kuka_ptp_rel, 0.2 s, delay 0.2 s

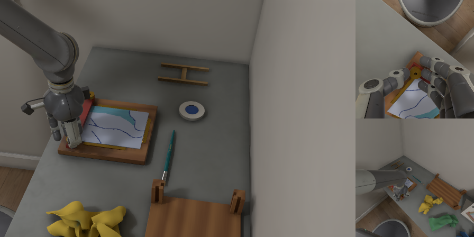R joints -18 12 -26 123 -7 54 -126, 479 -43 65, 0 0 -100, -16 99 0, 23, tips 0 -22 175, 30 18 177, 0 24 178, -30 19 177. Torso joints 630. Base. Camera 474 -864 905, 26 67 -69, 95 -30 6

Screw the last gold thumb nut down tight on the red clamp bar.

PTP_REL {A1 -2.69, A2 0.12, A3 -2.84, A4 0.25, A5 0.86, A6 -0.08, A7 21.37}
GRIP(7.0)
SET_thumb({thumb_x 0.0, thumb_y 1.2, thumb_z -1.0})
SET_index({index_x 0.0, index_y -0.7, index_z -1.0})
SET_ring({ring_x 0.0, ring_y -1.5, ring_z -1.0})
